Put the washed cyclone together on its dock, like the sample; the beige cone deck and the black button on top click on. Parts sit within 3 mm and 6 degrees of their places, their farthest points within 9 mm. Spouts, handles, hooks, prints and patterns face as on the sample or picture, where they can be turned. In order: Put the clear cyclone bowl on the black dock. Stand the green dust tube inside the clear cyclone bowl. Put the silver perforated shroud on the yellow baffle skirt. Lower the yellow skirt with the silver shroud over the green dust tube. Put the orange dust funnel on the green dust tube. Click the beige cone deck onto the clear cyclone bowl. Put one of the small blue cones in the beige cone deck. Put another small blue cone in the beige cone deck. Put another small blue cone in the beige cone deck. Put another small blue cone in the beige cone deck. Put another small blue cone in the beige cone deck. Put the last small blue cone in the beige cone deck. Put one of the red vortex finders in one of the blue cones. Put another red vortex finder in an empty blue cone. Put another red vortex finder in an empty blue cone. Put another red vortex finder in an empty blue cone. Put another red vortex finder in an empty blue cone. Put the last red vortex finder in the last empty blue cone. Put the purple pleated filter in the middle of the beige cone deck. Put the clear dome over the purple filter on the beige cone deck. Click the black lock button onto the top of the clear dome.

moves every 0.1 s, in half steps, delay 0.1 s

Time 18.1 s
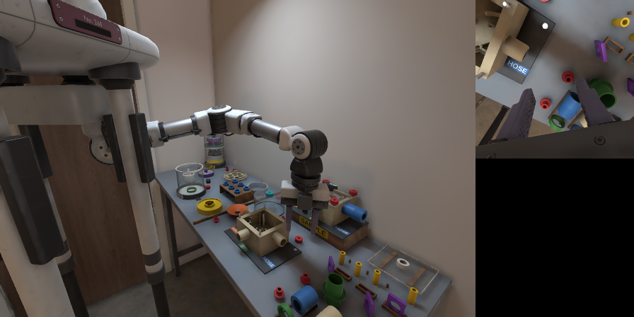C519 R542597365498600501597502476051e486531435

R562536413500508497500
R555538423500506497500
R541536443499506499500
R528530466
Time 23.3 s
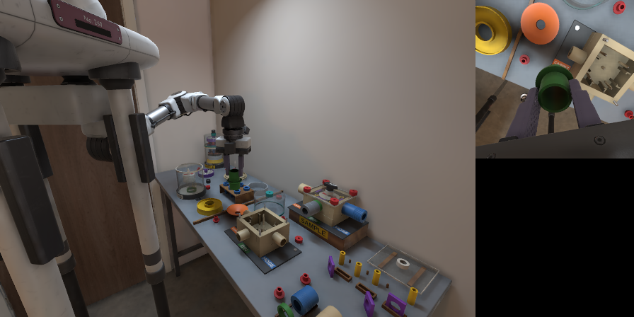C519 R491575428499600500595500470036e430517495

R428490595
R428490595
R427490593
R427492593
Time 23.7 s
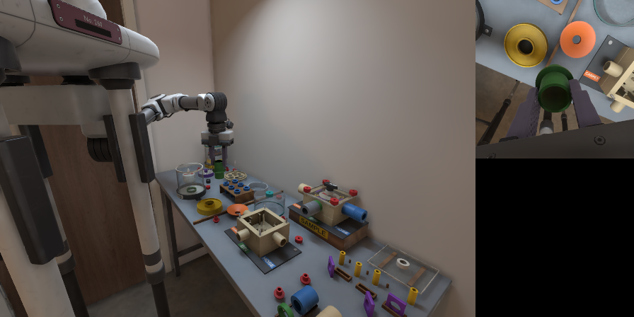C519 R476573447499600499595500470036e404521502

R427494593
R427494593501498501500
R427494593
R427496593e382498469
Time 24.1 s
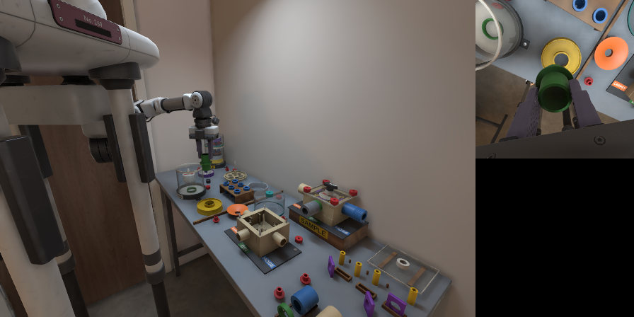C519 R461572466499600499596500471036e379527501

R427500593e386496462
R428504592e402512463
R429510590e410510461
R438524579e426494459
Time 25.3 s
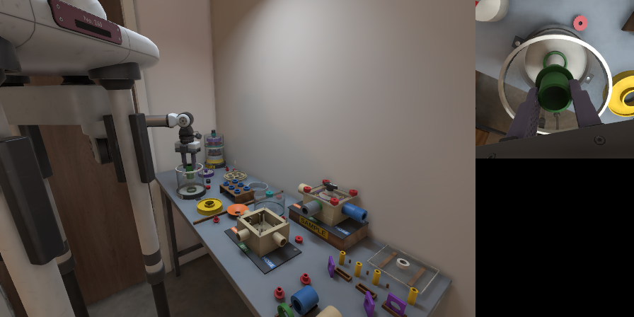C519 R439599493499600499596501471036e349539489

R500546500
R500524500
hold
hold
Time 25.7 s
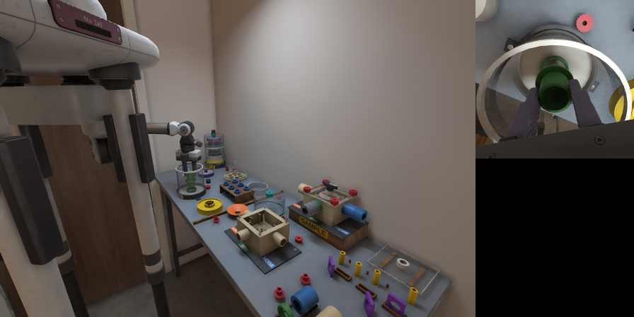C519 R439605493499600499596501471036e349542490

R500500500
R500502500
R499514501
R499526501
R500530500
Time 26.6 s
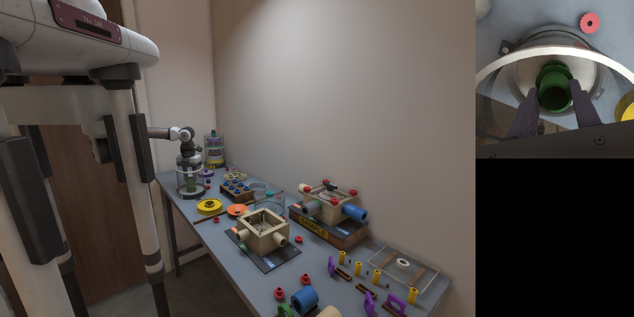C519 R439612493499600499596501471036e349545490

hold
hold
R500500500500500500510
R500500500500500500509
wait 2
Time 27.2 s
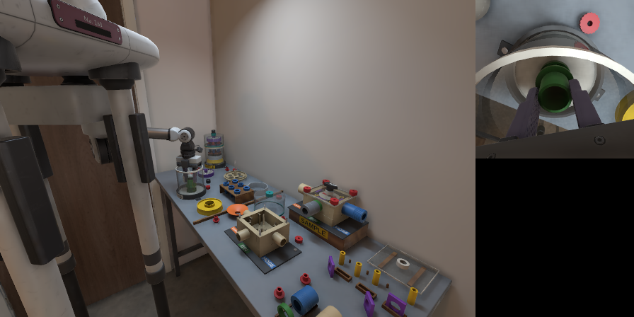C519 R439612493499600499596501471043e349545490

hold
hold
R500490500
R500468500
R499446501
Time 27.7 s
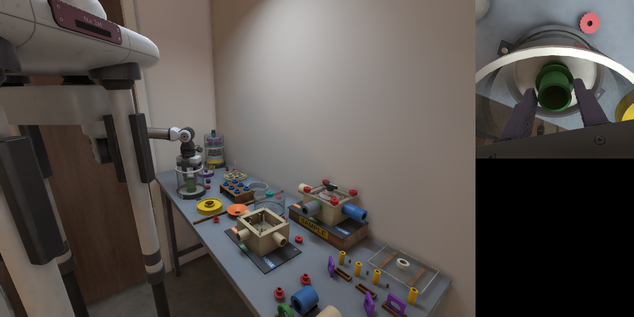C519 R439611493499600499596501471045e349544490

R499430501e497470497
R500424500e497468497
R500426500500502500500e504468499
R517432500
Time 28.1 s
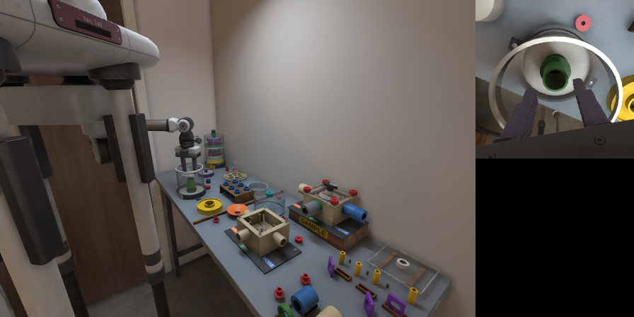C519 R439597493499600500596500471045e349537489

R545440499500502500500
R578456500500502500540
R602476501500504500540
R615494499500504500540
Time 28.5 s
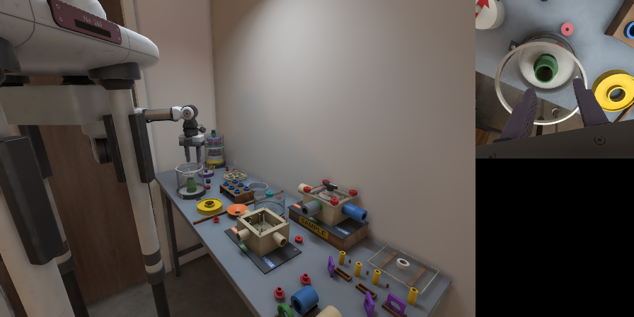C519 R450585493499600500595501469045e363531496

R617508499500502500540
R619518501500502500540
R616528501500502500540
R613534501500502497531
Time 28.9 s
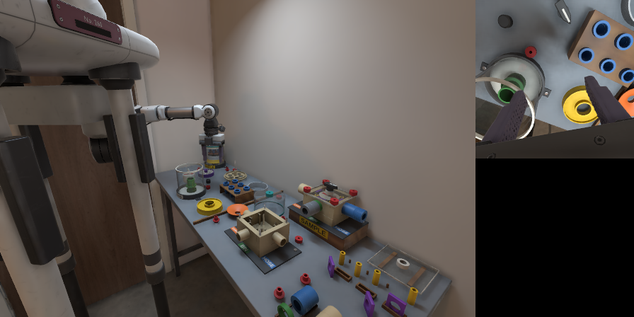C519 R474587493498600499594501467085e388531503

R610540501500502497500
R610544501501504499500
R610548501
R605552501501502499500
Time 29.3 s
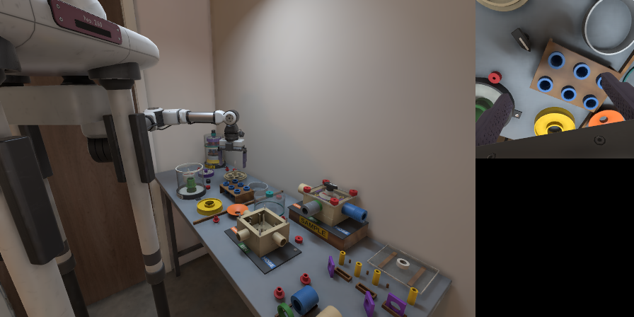C519 R497596493498600500594501465110e411535503

R596556501500502497500
R582558501
R568558502500504500500
R551554502
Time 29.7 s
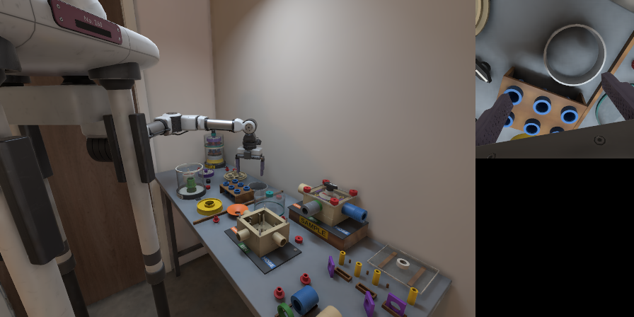C519 R516607493499600499593501464110e428542500

R531548502
R516534501501502499500
hold
R500504500
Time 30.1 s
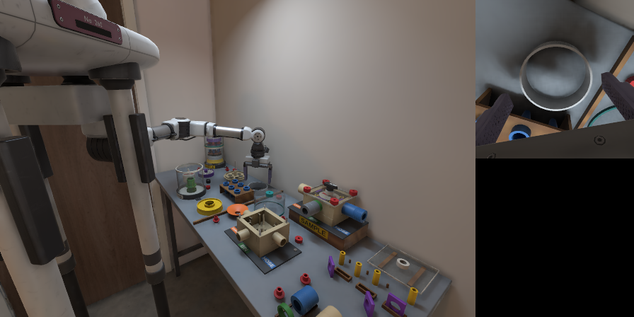C519 R522615493498600500593501462110e433546498

hold
hold
R501514501
R501530501
R500538500
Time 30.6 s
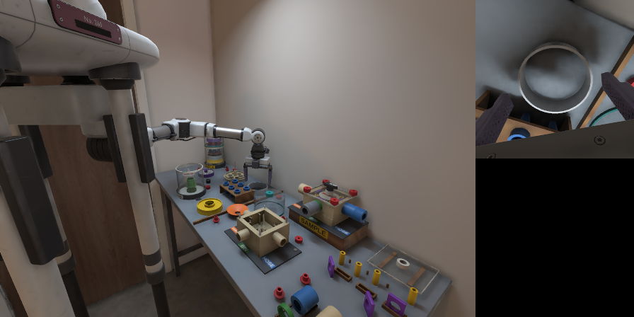C519 R522617493499600500593501462110e433547498

R500534500
R499526499
R500518500
R500510500
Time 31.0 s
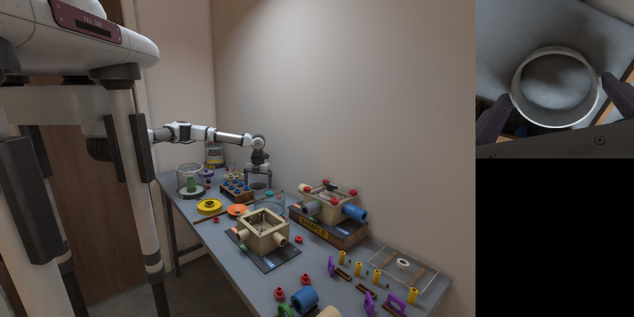C519 R522624493499600500592501462110e433550498

R500508500
hold
hold
R500500500500500500485
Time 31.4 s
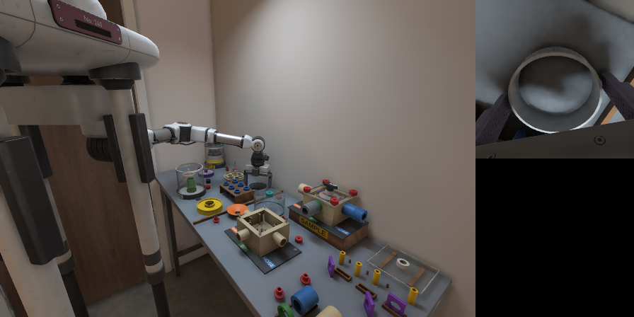C519 R522625493499600500592501462110e433551498

hold
hold
hold
hold
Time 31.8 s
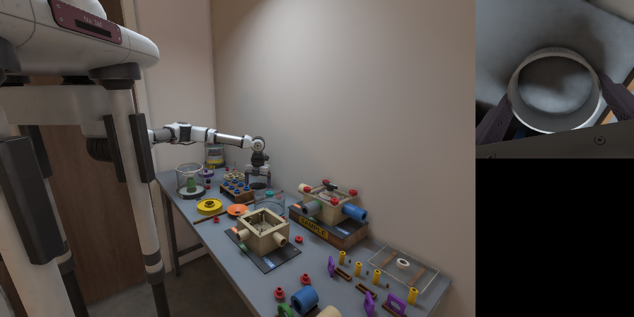C519 R522625493499600500592501462099e433551498

hold
R500486500
R500470500
R501440501
R497418497e493464504
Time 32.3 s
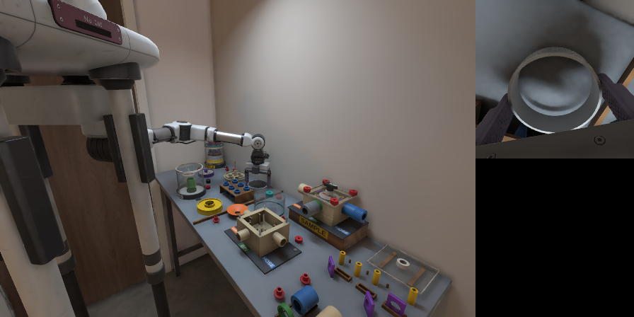C519 R522619493499600500593501462099e433547498

R476410482
R451420464
R427446449
R410474438
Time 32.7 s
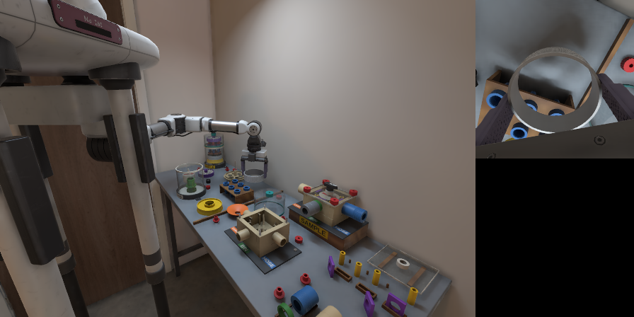C519 R513603487499600500593501462099e424539501

R403496434
R401506432
R401512432
R400516431
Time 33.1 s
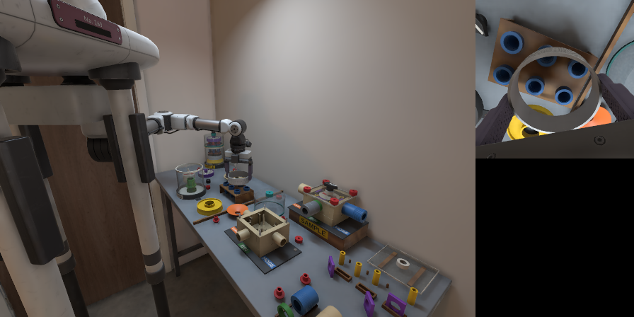C519 R493603474499600500593501462099e409538504

R401520432
R403526434e436512503
R410536438e443522501
R423546445
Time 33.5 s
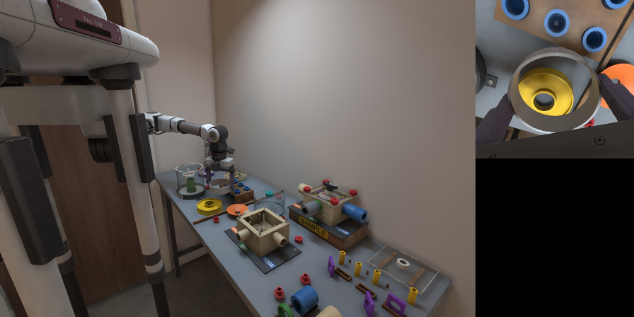C519 R474608460499600500593501462099e395540504

R447546463
R471540481
R489524492
hold
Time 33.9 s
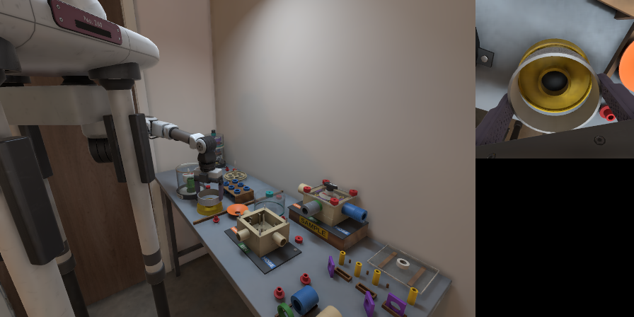C519 R466616455499600500593501462099e392544504

hold
hold
R500510500
R500520500
R500522500
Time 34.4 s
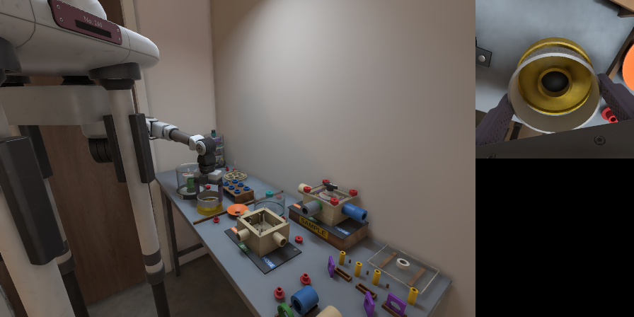C519 R466618455499600500593501462099e392545504

R501516501
R501510501
R500508500
hold
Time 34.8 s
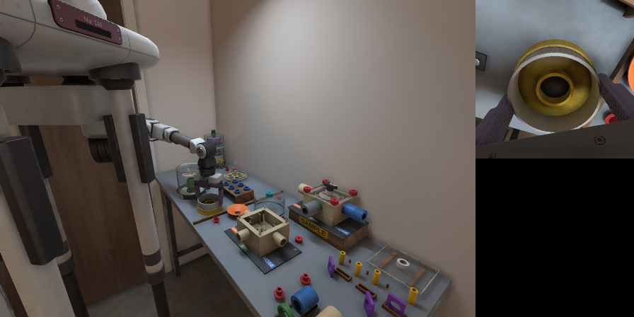C519 R466621455499600500592501462099e392546504

hold
hold
R500500500500500500510
R500500500500500500507
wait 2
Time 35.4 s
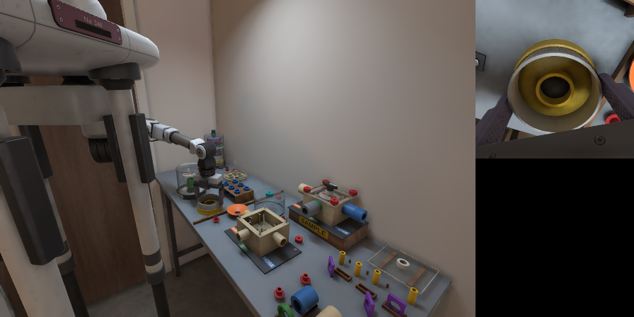C519 R466621455499600500593501462106e392546504

hold
R500490500
R500478500
R500470500
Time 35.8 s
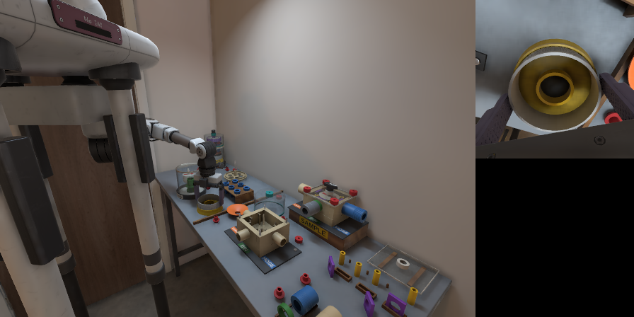C519 R466619455499600500593501462106e392545504

R501470501
R500476500
R500486500
R500494500
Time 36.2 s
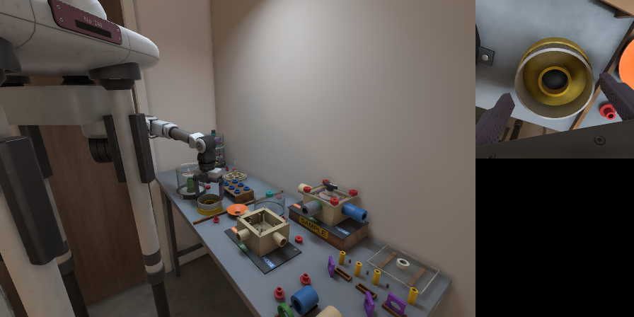C519 R466614455499600500593501462106e392542504

hold
hold
R500500500500500500460
R500500500500500500460
R500500500500500500460
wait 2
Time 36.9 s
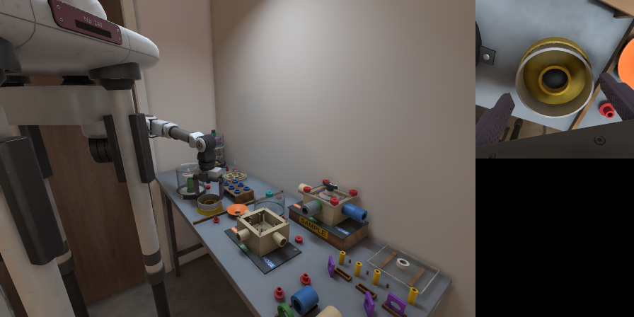C519 R466614455499600500593501462099e392542504

R500500500500500500469
hold
hold
hold
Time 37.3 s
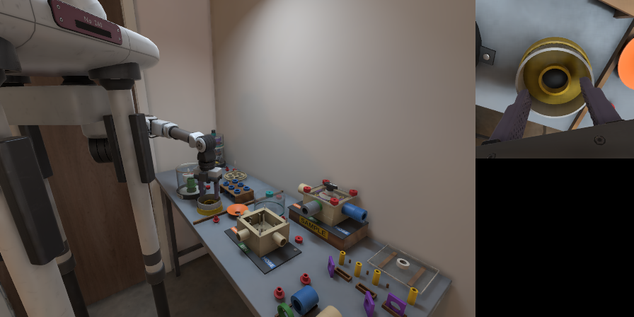C519 R466614455499600500593501462060e392542504

hold
R499520499
R499540499
R500544500
R500532500
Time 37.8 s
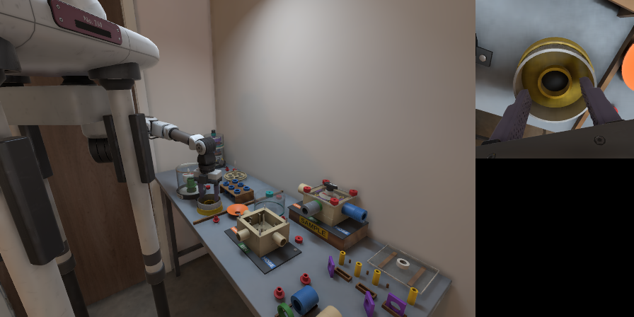C519 R466619455499600500593501462060e392545504

R501518499
R500510500
hold
R500502500
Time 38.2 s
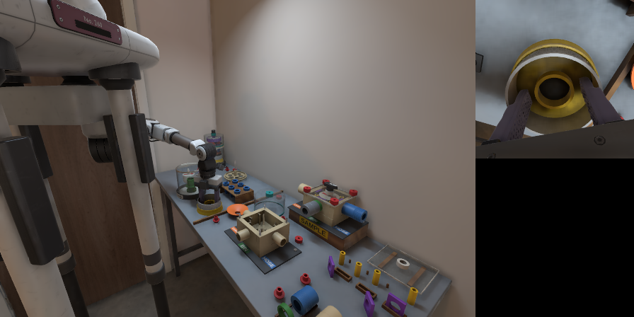C519 R466622455499600500593501462060e393546504

R500500500501500499479
hold
R500500500
hold
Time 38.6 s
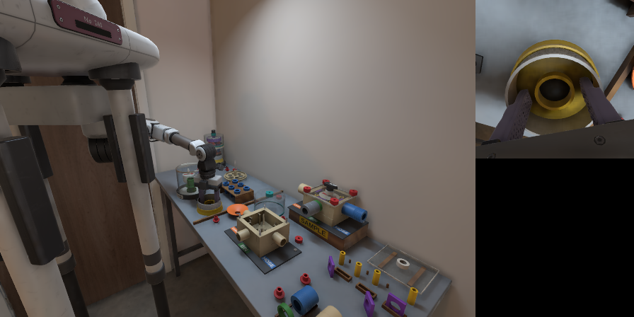C519 R466622455499600500593501462051e393546504

hold
hold
R500500500500500500493
R500500500500500500504
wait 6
R500486500
R499470501e496490499
R496442507500492500500e483478500
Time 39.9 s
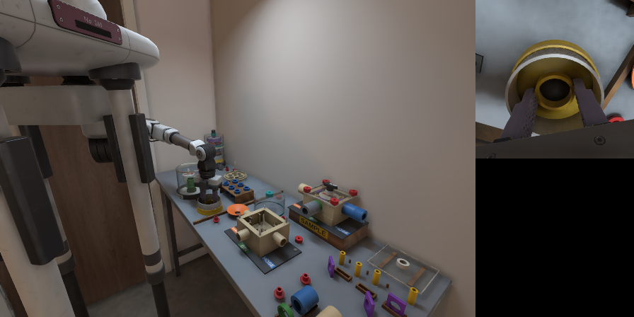C519 R466621455499600500593501462044e392545504

R490418513500484500500
R486398520500478500500
R482390524500476500500
R478390531500474500500
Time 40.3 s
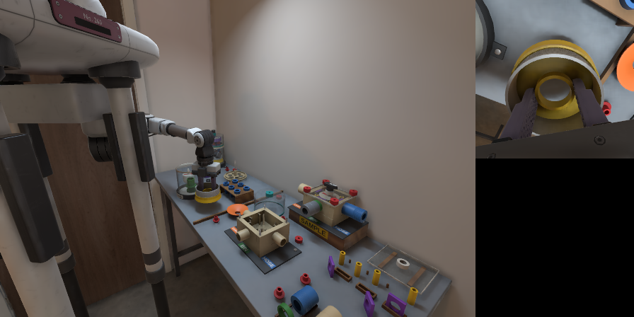C519 R464603458500600500596500473044e385535503

R470394540500472500500
R459410557499470501500
R448432574499470501500
R436460589500470500500
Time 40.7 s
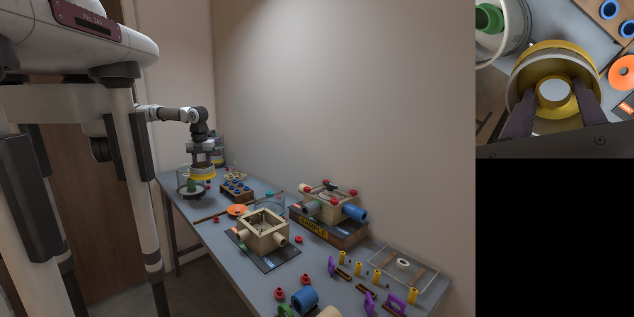C519 R457583468499600500600501493044e370527498

R434480594500470500500
R435500590500472500500
R442514580500474500500
R456524560501478501500
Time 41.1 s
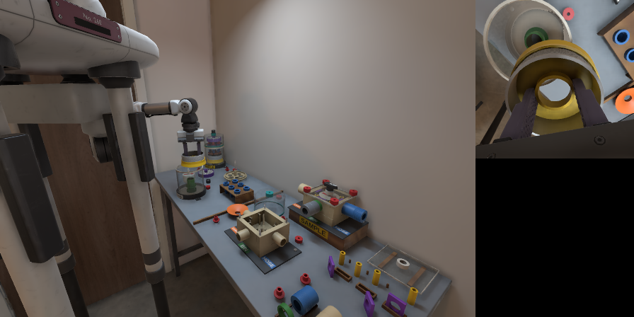C519 R444580486500600499599500513044e352530490

R474524539501482501500
R489516517
R497506506
R500500500500500500500
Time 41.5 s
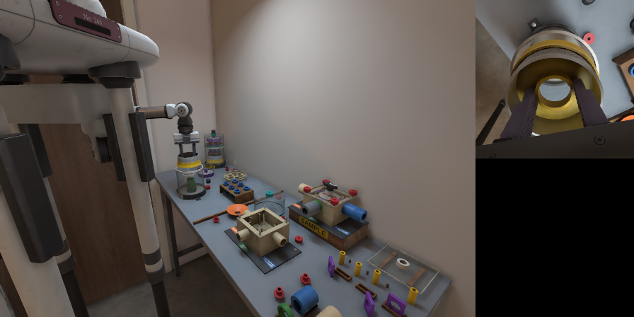C519 R439584493500600499597500523044e349531489

hold
R500502500
R500512500e501512501
R503524500e504520504
R503538500501500501500
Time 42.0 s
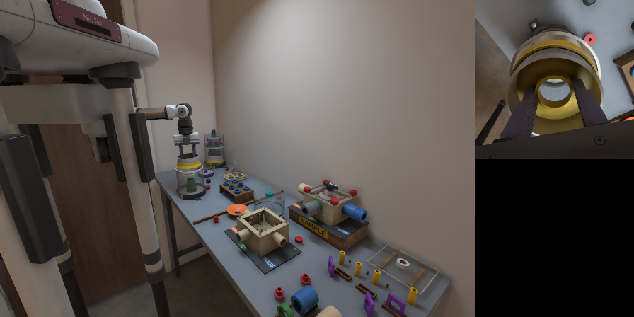C519 R439586493500600499597501524044e349533489

R500548500
R500560500500500500500
R500566500
R500562500
